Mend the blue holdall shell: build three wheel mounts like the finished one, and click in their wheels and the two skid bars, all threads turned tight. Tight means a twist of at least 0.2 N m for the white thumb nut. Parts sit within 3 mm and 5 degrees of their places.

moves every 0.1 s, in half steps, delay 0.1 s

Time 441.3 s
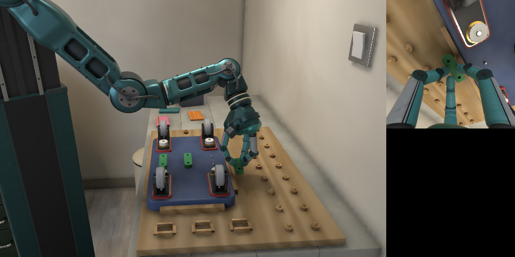C523 R531612453501600500444500583015t500488651i518511653m488507652e459563451

R441486559t500502499i492495496m504498498
R451488552
R462492539
R477496524
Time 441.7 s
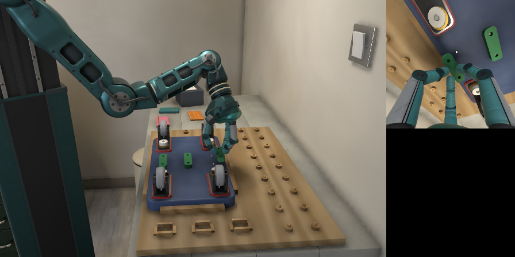C523 R520609465501600500444501583015t500488651i518511653m488507651e451568456

R487500514t500501500i494496497m502499499
R496500505
hold
hold
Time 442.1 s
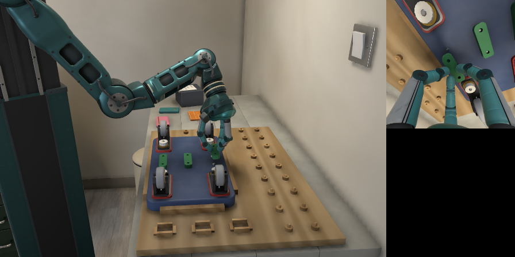C523 R517609467500600500444500583015t500488651i518511653m488507651e449569457

hold
hold
R504502491498500513500
R509504484496502522500
R515502490496502518500m503498499
